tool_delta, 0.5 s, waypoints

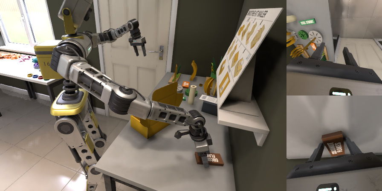R 277 568 503, 34 94 -3, 9 0 100, 72. L -11 290 1184, 26 96 10, -78 15 61, 60. Base. Camera 1407, 1 47 88, 100 -2 0

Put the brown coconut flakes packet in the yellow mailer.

R500500500500500500494 L500500500 B500500500
